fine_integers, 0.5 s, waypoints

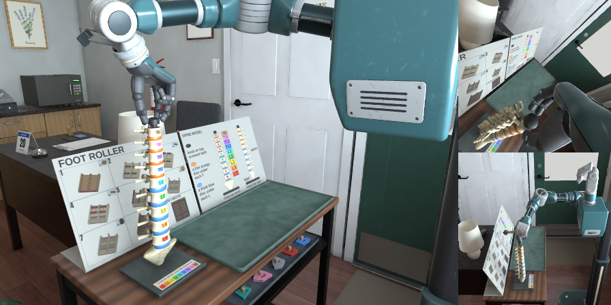R 510 143 403, -1 0 -100, 18 -98 -1, 33, tips 15 23 124, 24 71 125, 6 71 125, -10 40 63, -21 39 59. Base. Camera -90 606 522, 61 -75 -27, -78 -63 -1
50995,14284,40269,-31234,-2877,159,3350,1481,2277,12421,2426,7114,12510,578,7139,12537,-973,4037,6342,-2143,3911,5856,0,0,0

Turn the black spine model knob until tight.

51139,14063,40326,-25908,-17636,42,3390,1494,2259,12423,2422,7035,12513,578,7127,12537,-974,4037,6544,-2121,3926,5929,3,3,3
